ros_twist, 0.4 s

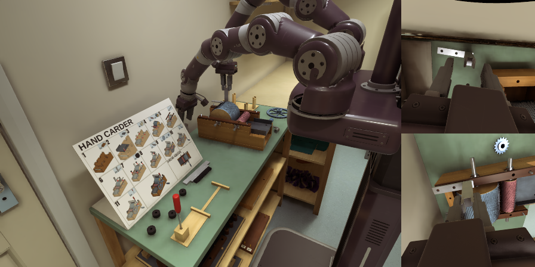R 525 -210 227, -1 0 -100, -100 -9 1, 20. L 637 3 121, 27 -3 -96, -9 -100 0, 50. Base. Camera -5 752 581, 52 -70 -48, -82 -56 -7

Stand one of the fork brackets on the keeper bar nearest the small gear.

right_twist: {linear: {x: -0.001, y: 0.015, z: -0.015}, angular: {x: 0.00, y: 0.00, z: 0.00}}
right_gripper: {position: 0.000}
left_twist: {linear: {x: 0.000, y: 0.000, z: 0.000}, angular: {x: 0.00, y: 0.00, z: 0.00}}
left_gripper: {position: 0.050}
cmd_vel: {linear: {x: 0.000, y: 0.000}, angular: {z: 0.000}}
